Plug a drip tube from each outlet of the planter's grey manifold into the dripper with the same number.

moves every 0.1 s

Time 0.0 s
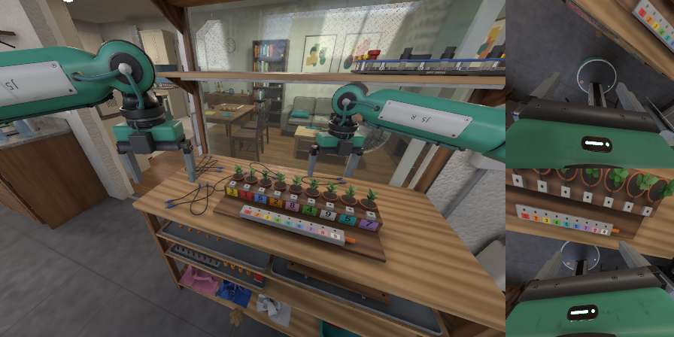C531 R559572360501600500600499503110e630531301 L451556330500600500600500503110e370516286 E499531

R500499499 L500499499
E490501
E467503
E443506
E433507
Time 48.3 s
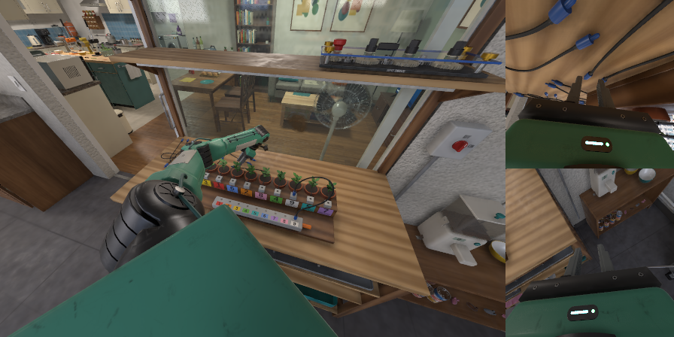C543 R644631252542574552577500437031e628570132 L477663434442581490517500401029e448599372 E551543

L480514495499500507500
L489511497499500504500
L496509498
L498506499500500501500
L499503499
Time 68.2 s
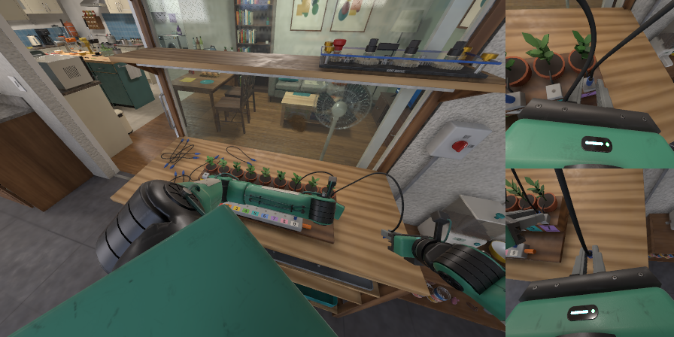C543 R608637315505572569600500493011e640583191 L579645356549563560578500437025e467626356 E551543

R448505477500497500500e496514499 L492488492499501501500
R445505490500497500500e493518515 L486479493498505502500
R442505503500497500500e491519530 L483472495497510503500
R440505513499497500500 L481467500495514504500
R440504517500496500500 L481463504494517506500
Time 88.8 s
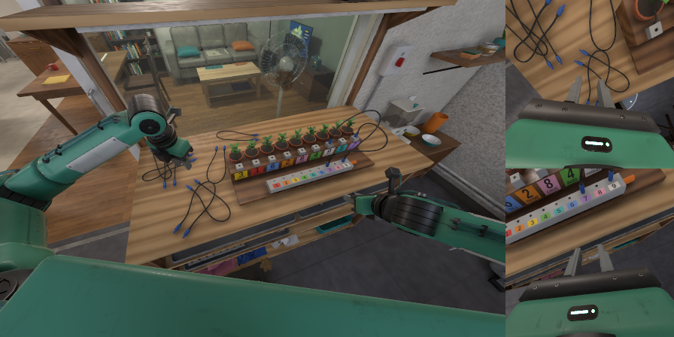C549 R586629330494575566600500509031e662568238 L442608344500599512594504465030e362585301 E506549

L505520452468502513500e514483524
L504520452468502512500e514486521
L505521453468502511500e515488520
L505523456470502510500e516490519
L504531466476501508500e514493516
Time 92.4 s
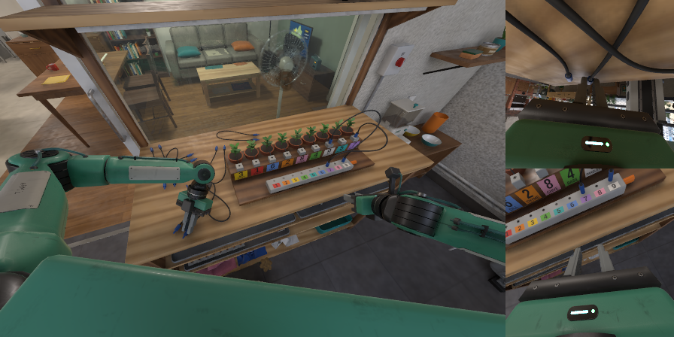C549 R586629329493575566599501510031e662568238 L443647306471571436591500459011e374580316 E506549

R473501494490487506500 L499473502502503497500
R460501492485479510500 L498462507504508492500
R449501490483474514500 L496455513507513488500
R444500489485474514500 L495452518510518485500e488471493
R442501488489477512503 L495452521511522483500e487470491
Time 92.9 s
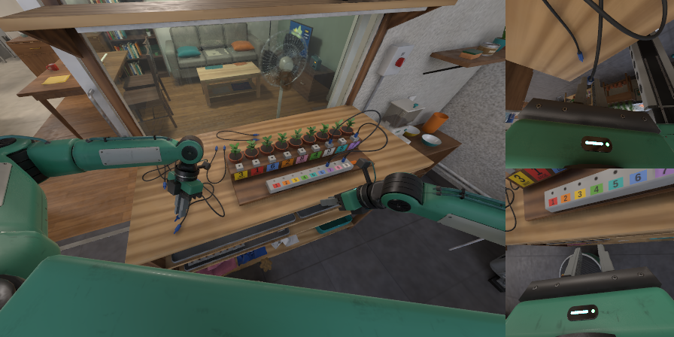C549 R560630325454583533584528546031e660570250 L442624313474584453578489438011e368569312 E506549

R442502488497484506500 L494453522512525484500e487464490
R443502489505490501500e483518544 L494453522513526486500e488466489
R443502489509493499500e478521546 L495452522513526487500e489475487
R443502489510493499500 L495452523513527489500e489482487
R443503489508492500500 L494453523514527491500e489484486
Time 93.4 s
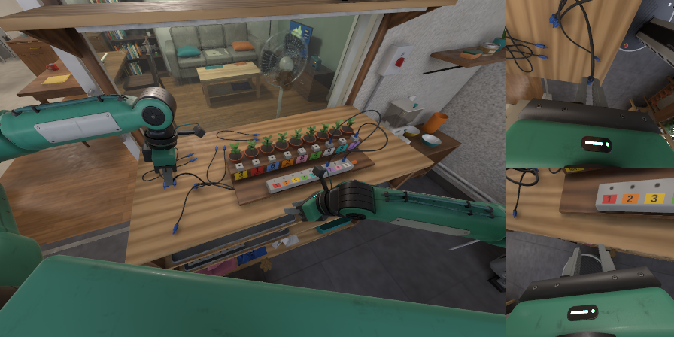C549 R529632319447579532573523564034e649581275 L439598326482597487534494406011e361553305 E506549

R444502490507491500500 L492454522515527492500e489485483
R444502490507491500500 L488454521515528494500e486487479
R443502489508491500503 L483454519516528496500
R443503489507490501500 L480454518517528498500
R444502490506490501500 L479455518517527500500
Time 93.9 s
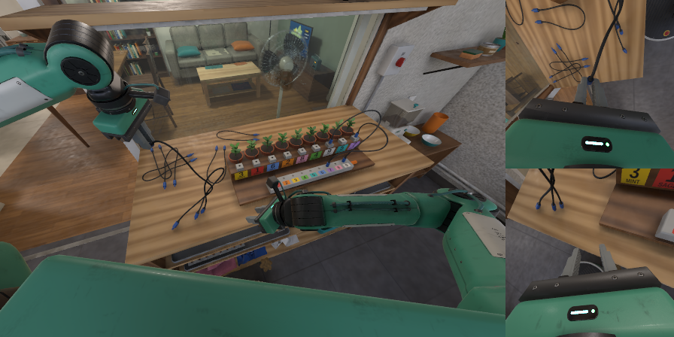C549 R497634314441574531560514579037e625596298 L430572338493597524482523404011e353547292 E506549

R445499493506490501500e451513531 L480458517516525502500
R446495496507489502500e452505529 L483462515515522503500
R449488502507489502500 L486468512513518503500
R450481507506490502503 L489474509511515503500
R452477510506490502500 L492478508510512503500
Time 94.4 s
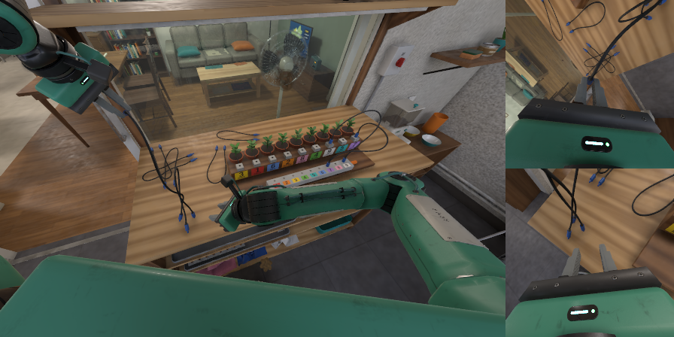C549 R467628315433569527542506590040e598598313 L421554345501587549449542425011e348547280 E506549

R455477511506490502500 L493480507509510503500
R464480510505492502500e469481516 L494483504507508503500
R475485507504494501500 L496488502505506502500
R487491503502497501500 L500493501
hold
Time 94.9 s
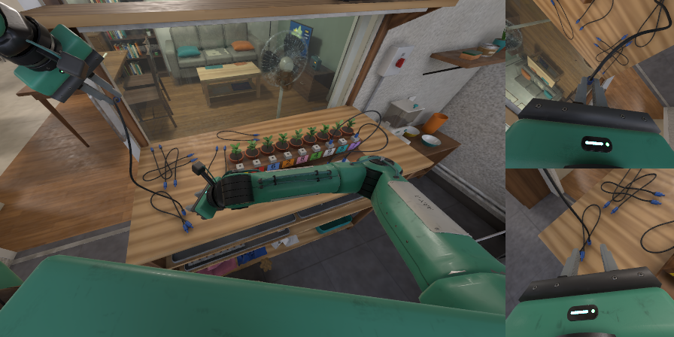C549 R452621319429566524532500595040e584591321 L419548348504583556440547436011e347548277 E506549

R502499499 L502499499
hold
hold
hold
L502499498
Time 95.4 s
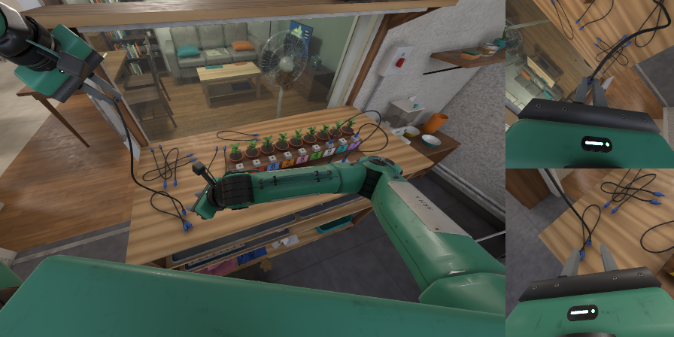C549 R452621319429566524532500595040e583591321 L419549348504583556440547435011e346548277 E506549

R502499499
L502499498
hold
R501499499
hold
R497505499500503499500
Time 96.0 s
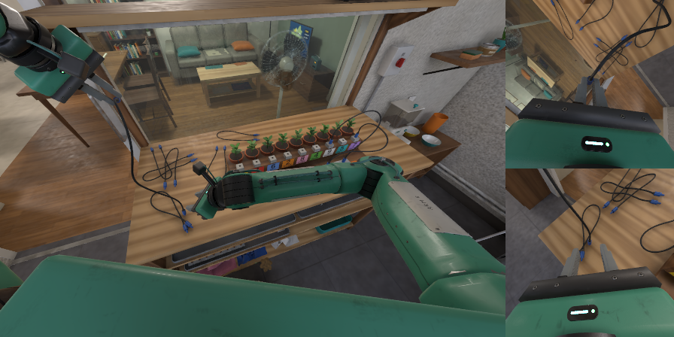C549 R452621319429566525533500594040e584591321 L419549348504583556440547435011e346548277 E506549

R491516499500509498500
R484527499499515497500
R478535499498519497500
R476537502498517497500e459529489
R477533508499511498500e467518492
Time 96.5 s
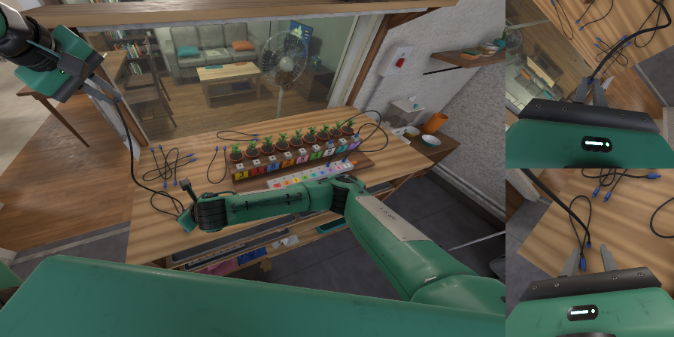C549 R442638320442571540557500582040e567605317 L419549348504583556440547435011e347548277 E506549

R483525509500506499500
R490515506
R495507503500500500500
R499502501
R500500499500500500460
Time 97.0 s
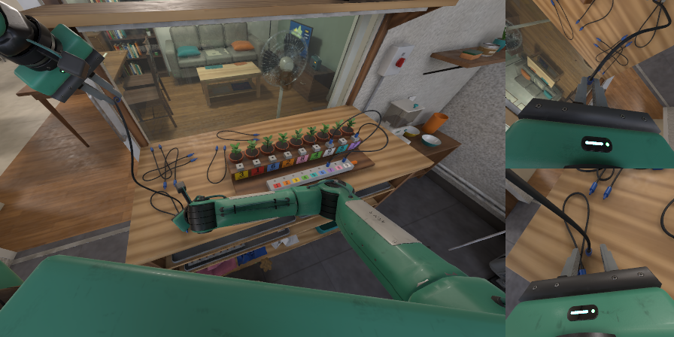C549 R437644323444571542560500580040e560608315 L419548348504583556440547435011e347548277 E506549

R501499499
hold
hold
hold
hold
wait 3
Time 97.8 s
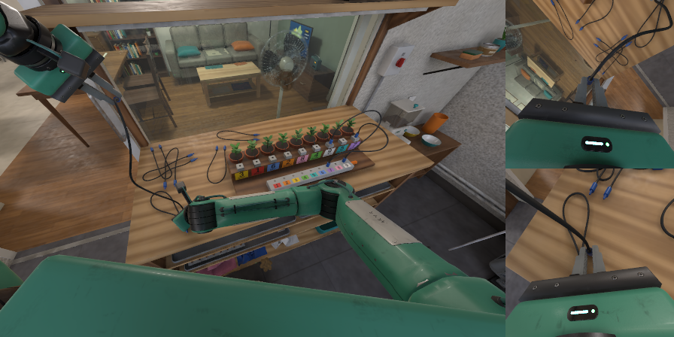C549 R437644323444571542560500580011e560608315 L419548348504583556440547435011e347548277 E506549

R504488500 L514502502500496497500
R509476501500501500500 L528507507500492493500
R522470504500503500500 L541512511501488490500e514493529
R535468507500504500500 L551514513501484488500e520490538
R547470509500505500500e538483507 L556515512501483486500
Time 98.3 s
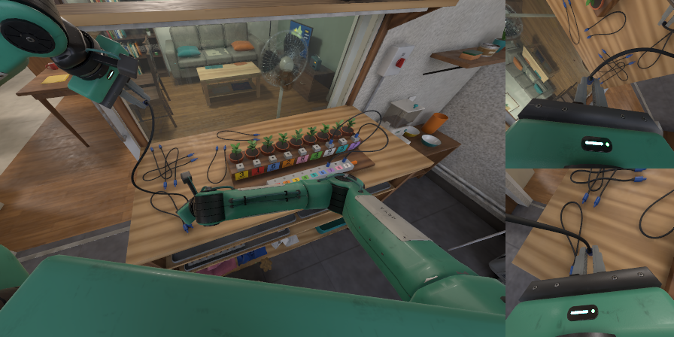C549 R446632325445571544563500578011e568603317 L436554353505582558460555426011e354544291 E506549

R554475511499505499500e545484503 L558516510500483485500
R556480512499506499500e548486498 L557516508500482485500
R557484512500507500500e551488494 L558516507500482485500
R558490512500506500500e553491488 L558516506500483485500
R559495512500506499500e555492483 L559516507500483485500
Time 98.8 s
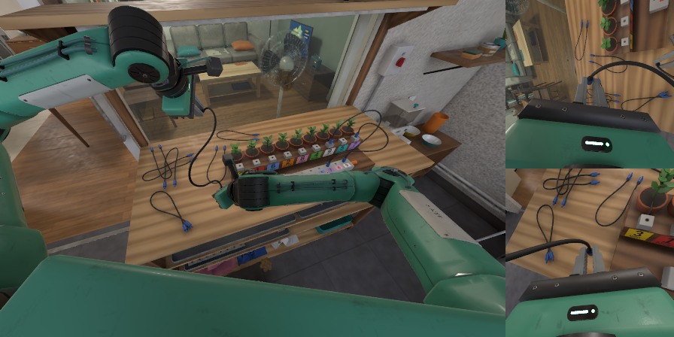C549 R477622332451572549571500570011e595596315 L467563358509580560502560420011e373541315 E506549

R560499512500507499500e555492479 L559516507500483484500
R560501513500507500500e555492474 L559517507500483484500
R560501513500506500500e553489470 L559516507499483484500
R559501512500506500500 L558515507499483484500
R559501512500506500500 L558516507500484484500
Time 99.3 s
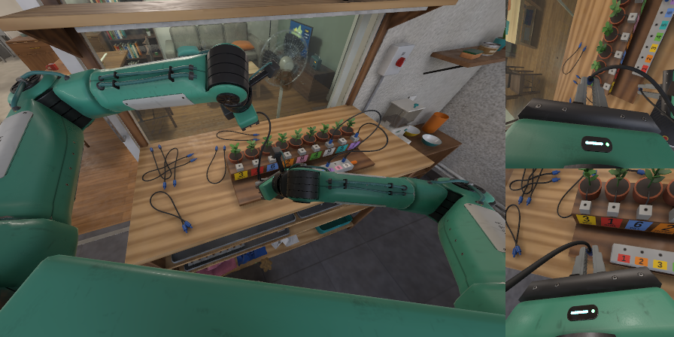C549 R509623340458572555579500561011e625591300 L499573363512577562545552427011e402546334 E506549

R559501513500506500500 L558517507500484484500
R559500513500507500500e541483461 L558516507499483484500
R559500513500507499500e537481461 L557516508499483484500
R559500513501506499500e533482459 L553520510499484483500
R558501513501506500500e529482459 L547526512499485483500
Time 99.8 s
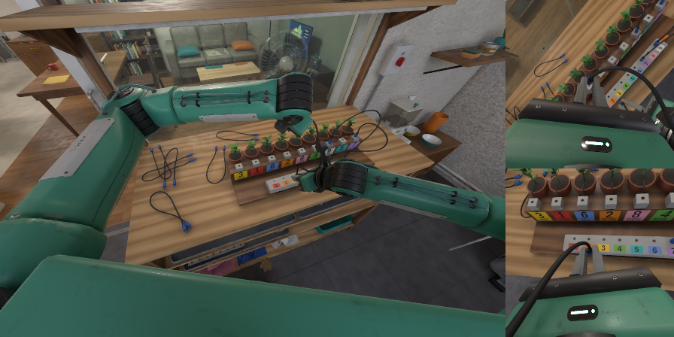C549 R542624348465572560586500551011e647582277 L531584368515575565578531446011e432557342 E506549

R557501513500507500500 L537534517498484483500
R558500513500507500500 L529542522498484483500
R557500513501506500500 L524546525499486485500e519538495
R558501513501506500500 L522547526499489487500e518533494
R557501514501506500500 L518540525499493491500e517526494
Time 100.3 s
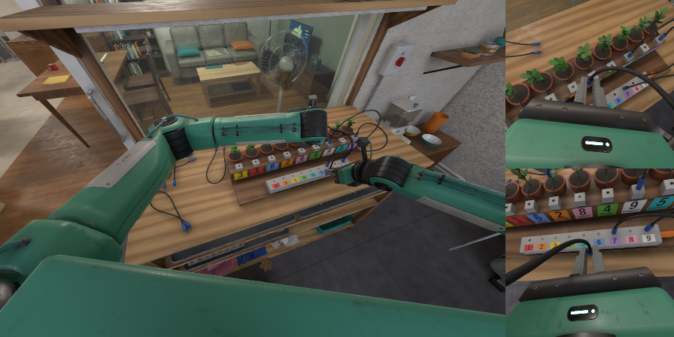C549 R575625356472572564592500540011e657573256 L549607380518572567595504470011e447575340 E506549

R554501516501506500500 L513533522500496495500e515518495
R539503523501505500500 L507521515e510512496
R522505530500504500500 L501513509500500499500e504509497
R504506535 L498505505e503503499
R493506535
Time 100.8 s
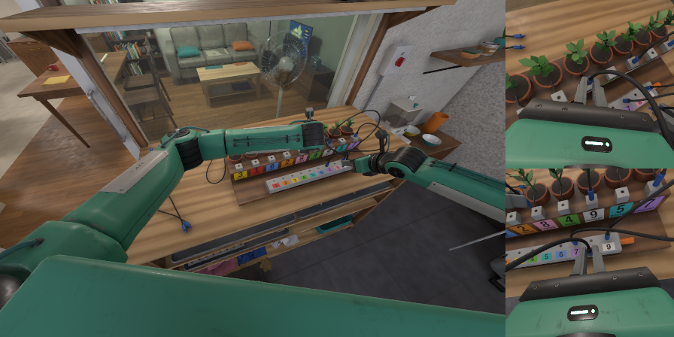C549 R594628371476571566594500533011e657573257 L554618388519572567596500473011e451582338 E506549

R491504526 L498499500
R493501515501501500500
R496499505
R498499500
hold
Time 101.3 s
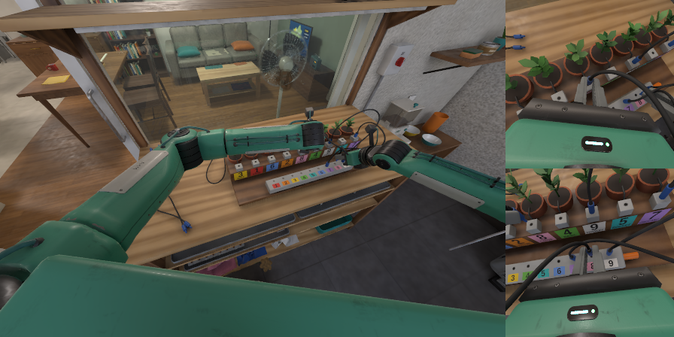C549 R591629379477571567595500532011e654575264 L554618388519572567596500473011e451582338 E506549

hold
hold
hold
R498498499 L498498499
R497498499 L497498500
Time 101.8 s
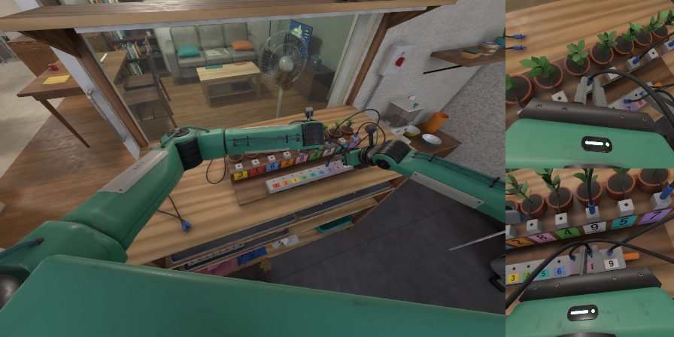C549 R591629379477571567595500532011e654575264 L553618388519572567596500473011e451582338 E506549

hold
hold
hold
R499505498 L500504499
R499510498 L500508499
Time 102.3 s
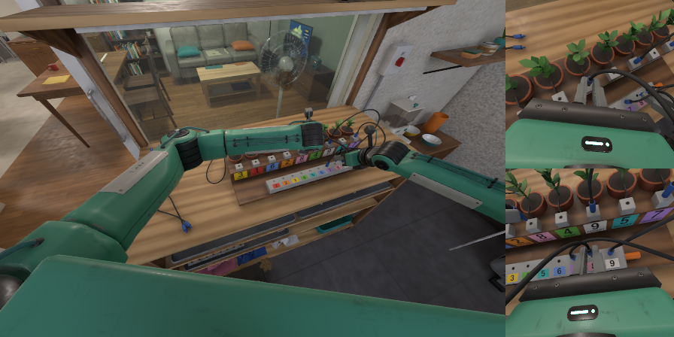C549 R591631378477571567595500532011e654576265 L554620389519572567596500473011e451582338 E506549

R499510499 L500509499
R499508499 L500507499
R499506499 L499506499
R499505499 L498506499
R499505499 L498506499
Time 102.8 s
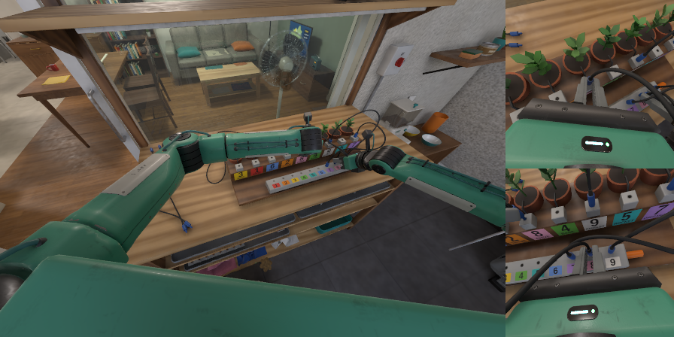C549 R591635379477570568595500532011e654578265 L554623389519571568596500473011e451584338 E506549

hold
hold
hold
R499511499 L499512499
R499517500 L499518499
R499520500 L499522499
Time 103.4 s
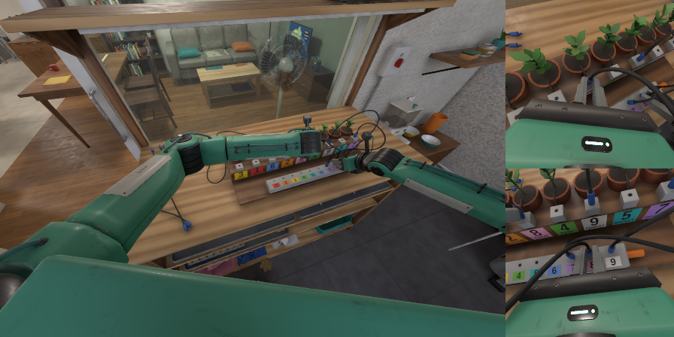C549 R592636380477569569595499532011e654579266 L554624390520569570596500473011e452586339 E506549

R499523500 L499527500e502509497
R499520500 L499525500e503506498
R499518500 L499521501
R499513500 L499514501
R499506500 L499506501
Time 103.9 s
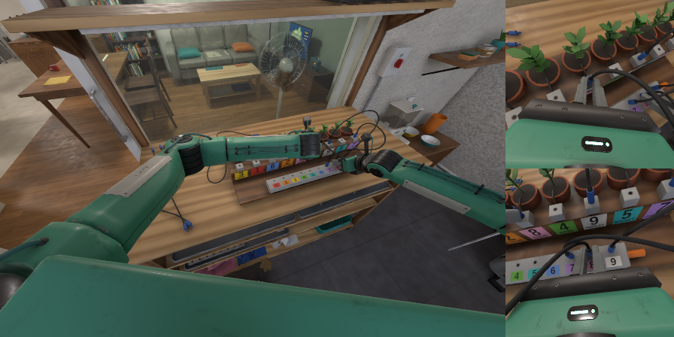C549 R592637380477569569595500532011e654580266 L555625390520569570596500473011e452586339 E506549

R498501500 L499501501
R498497499 L499497501
R498496499e500494503 L499496501
hold
hold
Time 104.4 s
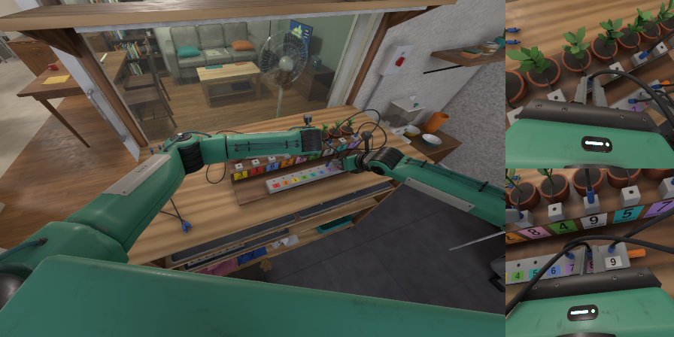C549 R591636378477571567595500532011e653577265 L554625388518572567596500473011e451585337 E506549

R498497499500500500514 L499498500501500500514
R498498499 L499499500
R499500498
R500499497 L498498498
R503490490 L495489490
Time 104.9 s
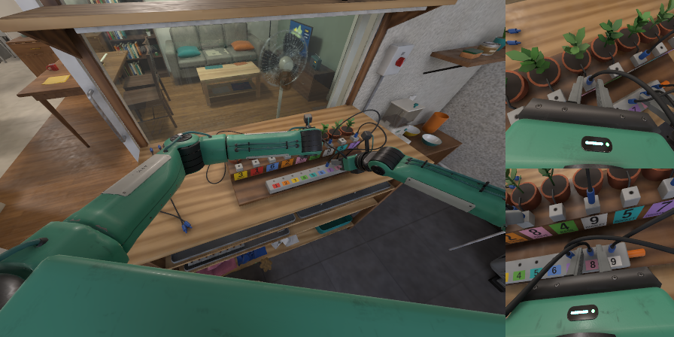C549 R591636378477571567595500532025e654577265 L554624388518572567596500473025e451585337 E506549

R505480480 L492479480
R504469468 L488469468e489487505
R501461461500499500500 L483465459e486486505
R492457463500498500500 L476469455e481490504
R481457469500497500503 L470475454500499499500e480495502
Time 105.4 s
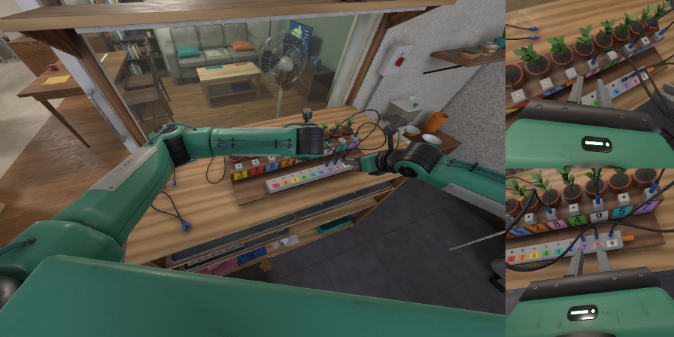C549 R591616361476571567594500534027e659569251 L545608368519571568596500473025e443579340 E506549

R468458478500496500500 L468478458499497497500e480498501
R459458484500495500500 L468478465497495495500e479500500
R453465486500494500500 L465479480495490489500e472506498
R450473486500494500500 L461482494493485482500e463514494
R445484485500494500500 L453490506491482477500e451523488
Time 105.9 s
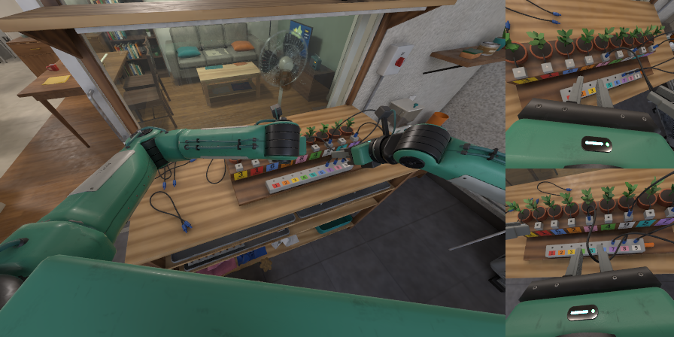C549 R567598352470570564590500543028e658565258 L526597356523572565597476492025e428582339 E506549

R441493483500494500503 L446496513490480476500e442527482
R439499482501494501500 L443498515489479476500e441527476
R440500483501494501503 L444498515488480476503e442522472
R441500482500494500500 L445499515488480476500e444519468
R440499483501495500500 L444498515487480477500e447516465
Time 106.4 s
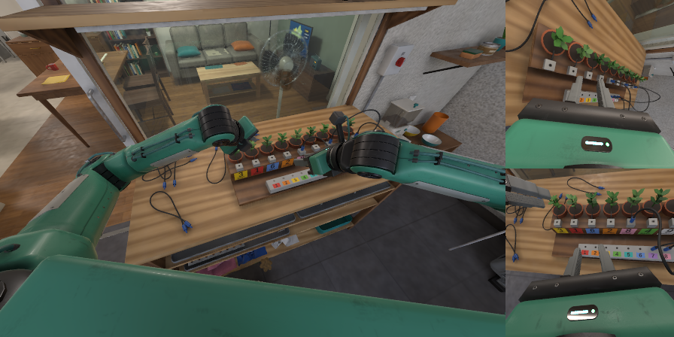C549 R535597343462570561585500553033e647570282 L495597365533573560571439536028e396595325 E506549

R440499483501495501500 L443498516487480477500e451512463
R440500482500494501500 L443498516486479478500e454508463
R440500483501494501500 L444498515485479478500e458503463
R442502483501494501504 L444498516485480479500
R444509483501494500500e447510535 L444500516485480479500
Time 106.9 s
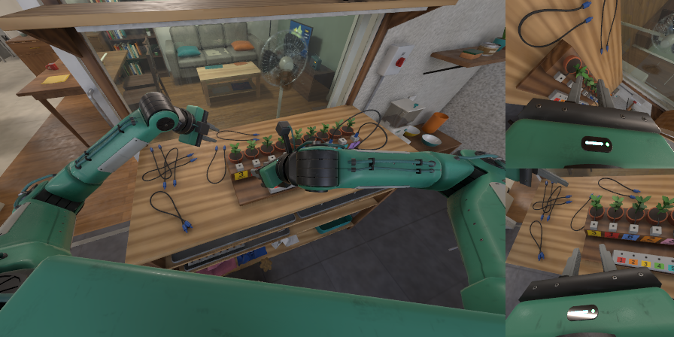C549 R502598333455568558579500561037e621575308 L464596374542573554520435573028e371598304 E506549

R445515483501494501500e446512529 L446503516484480479500
R446520484501495501500 L449513514483480480500
R449525484501495501500 L454523513482480481503
R453529486501495501500 L457531513482480481500
R461531488501495501503 L459536512482480481500
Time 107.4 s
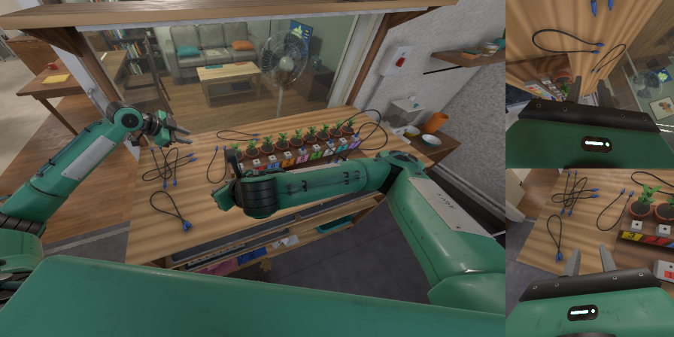C549 R473612325449567554573500569038e592585320 L436608382552572547467466588031e359598285 E506549

R475529491e478520499 L460539511481481482500
R488524494e490515497 L463541511482482484500
R496514497500499500500e498508498 L472545508486486488500
Re500503499 L482548505491491492500
L492542502496495497500
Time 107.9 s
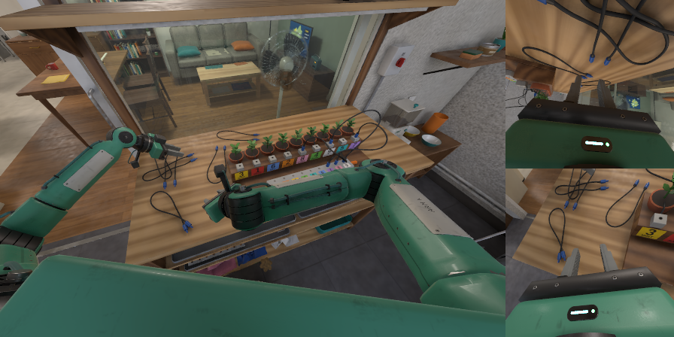C549 R468621324447566553571500570040e586593319 L420633387558570542441500581031e358604277 E506549

L498533499
L501517499
L501505499
L501499499500500500500
hold
hold
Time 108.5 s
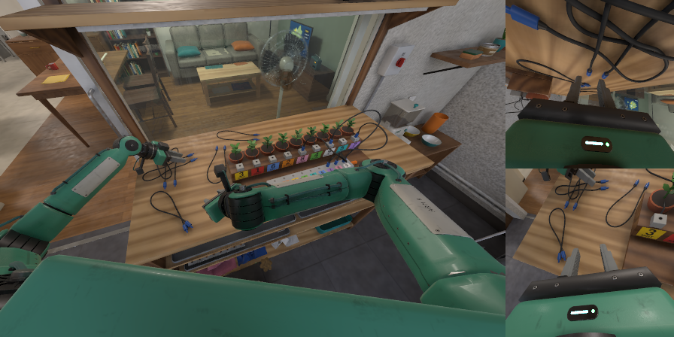C549 R468621324447566553571500571040e586593320 L420640387557570542440500580031e360607275 E506549

hold
R502499499 L502498499
R503499499 L503497499
hold
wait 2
L511506506500500501496
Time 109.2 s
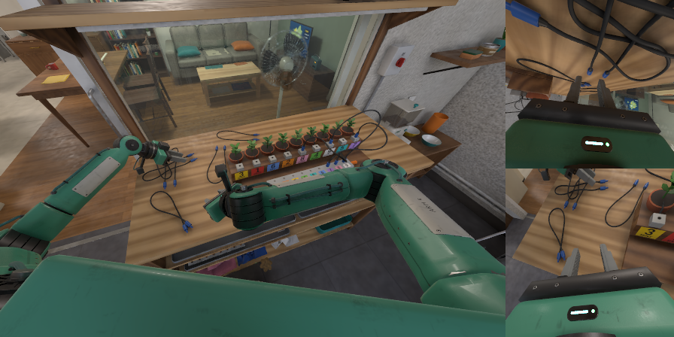C549 R468621324447566553571500571040e586592319 L421639387557570542440500580031e360607276 E506549

L519512513499500501495
L517514511499499501500
L509513506500499501500
L504509501
L501505499
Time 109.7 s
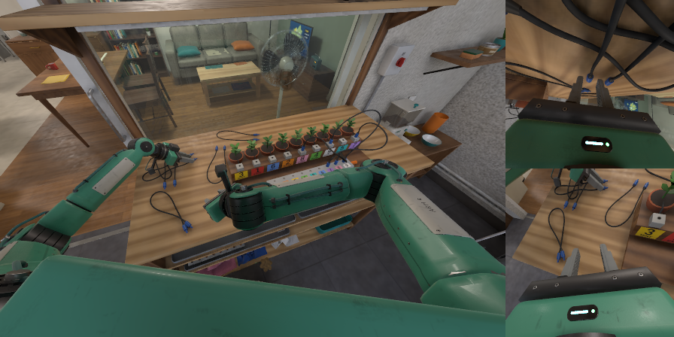C549 R468621324447566553571500571040e586592319 L427647392556571542440500580026e366613281 E506549

L501503498
hold
hold
L501498499500500500474
hold
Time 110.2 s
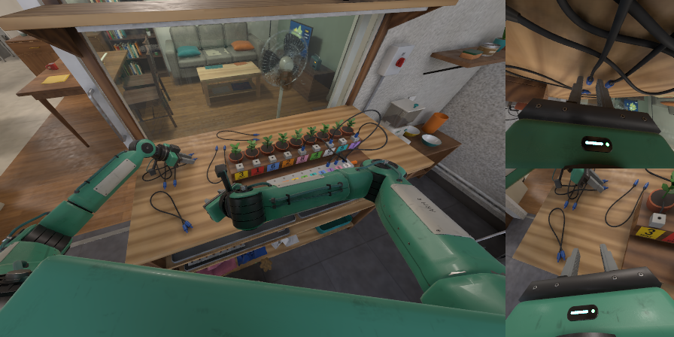C549 R468621324447566553571500571040e586592319 L427648392556571542440500580016e366613281 E506549

hold
hold
hold
hold
L500487498501501501500
L500475496503503503500
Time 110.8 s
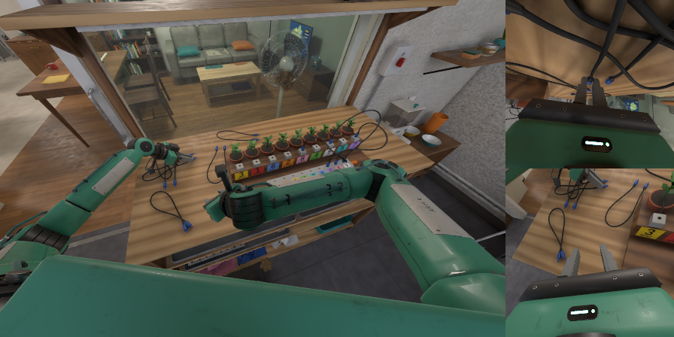C549 R468621324447566553571500571040e586592319 L427644392556572542440499580011e365612281 E506549

L499467493507508506500
L497463489511513509500
L496464485515517513500
L496467482517520515500
L496469482517521516500e483476491
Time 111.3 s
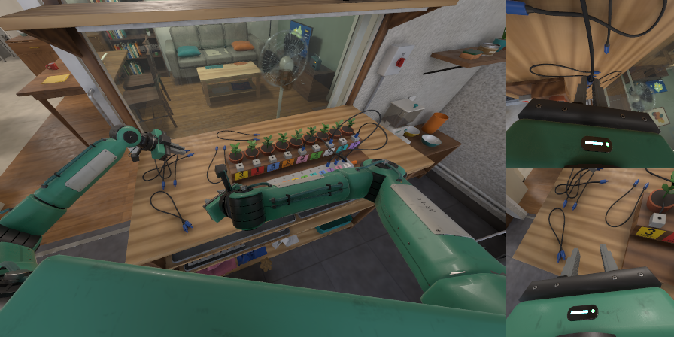C549 R468621324447566553571500571040e586592319 L425626385552573545470466589011e358602278 E506549

L495468482517522517500
L495468482517522517500
L495469482517522517500
L494469482516522518500
L494469482515522518500
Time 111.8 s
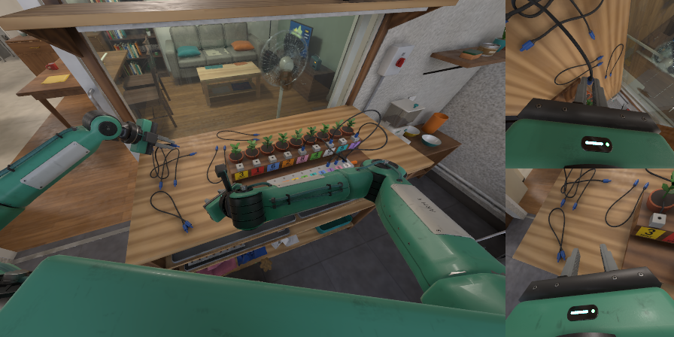C549 R468621324447566553571500571040e587592319 L421609376546575548523438575011e349587272 E506549

L494469482515522518500
L494469483515522519500
L494468483514523519500
L495469482513523519500
L497470481512523519500
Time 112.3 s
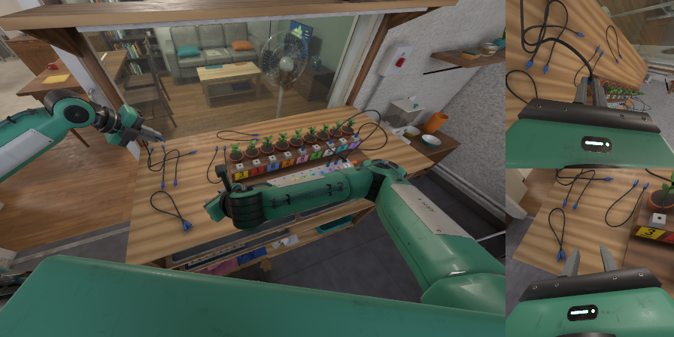C549 R468621324447566553571500571040e587592319 L418592366540577549571440536011e344573266 E506549

L499471480511523519500
L503472479510524520500
L506473477510524520500
L507473477510525519500
L507473477509525519500
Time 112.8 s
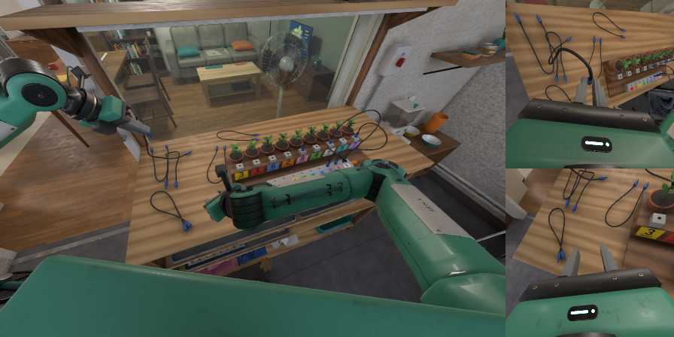C549 R468621324447566553571500571040e587592320 L420577355532582548595470487011e343566265 E506549

L507473477509525520500
L508473477509525520500
L508473478509525519500
L508473478510525519500
L508473477512526518500
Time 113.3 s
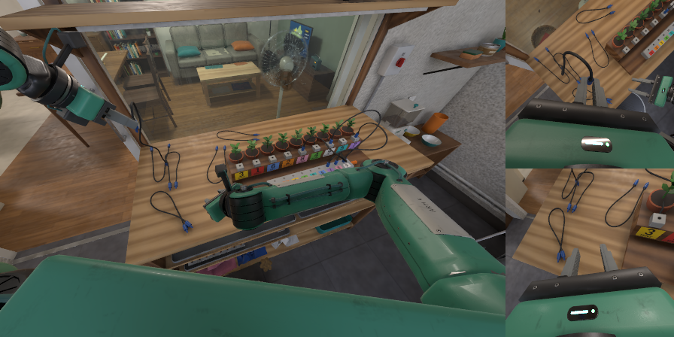C549 R468621324447566553571500571040e587592319 L424562343524583550580512442011e345568273 E506549

L508473478513526517500
L508474481514524517500
L510475485514524517500
L512481497514524518500
L515488510515523518500
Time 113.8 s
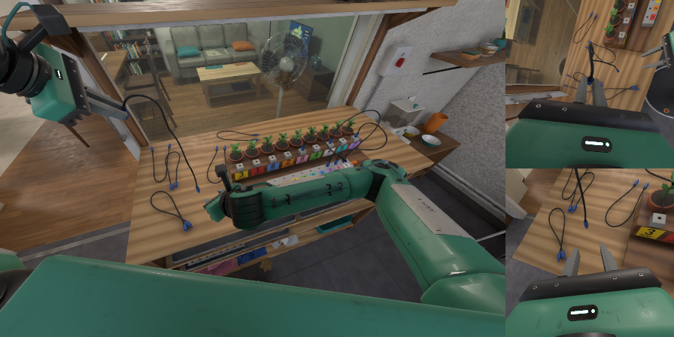C549 R468621324447566553571500571040e587592320 L429550337523576560536551422011e348567282 E506549

L516493521515522517500
L516496526514521517500
L516498526514518516500
L515498523513516515500
L514497521512514514500
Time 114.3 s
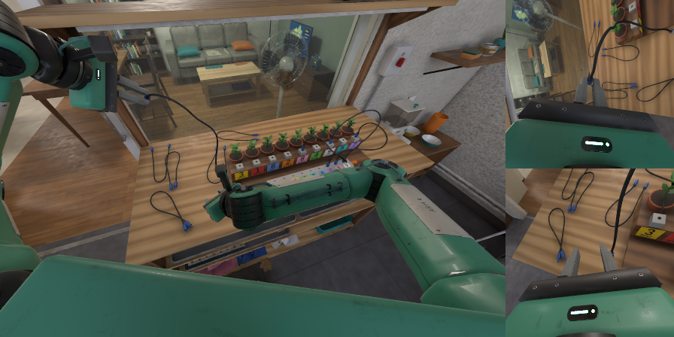C549 R468621324447566553571500570040e586592319 L437549351524567570489574433011e355571294 E506549

L513497519511513513500
L510498515509510511500
L508498510507507508500
L504499505
L502499500501501501500
